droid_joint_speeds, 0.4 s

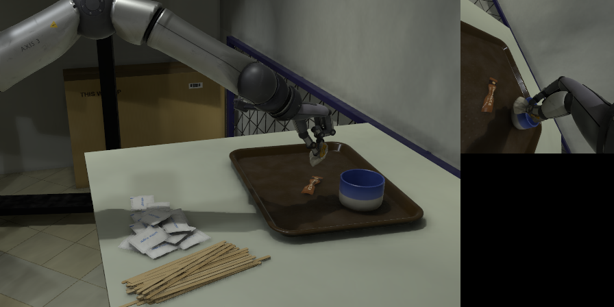R joints 128 31 -50 67 -87 26 87, 498 -643 114, 16 -27 -95, 85 -45 27, 0, tips 11 29 105, 14 42 105, 6 37 59, -8 34 53. Torso joints 628. Camera -465 -962 507, 82 43 -38, 47 -88 0

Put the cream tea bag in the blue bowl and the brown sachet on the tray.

[-0.69, 0.20, -0.04, -0.85, -0.18, -0.29, 0.83, 1.00, 0.000, 0.000, 0.000, 0.000, 0.000, 0.000, 0.000, 0.000, 0.000, 0.000, 0.000, 0.000, 0.000]
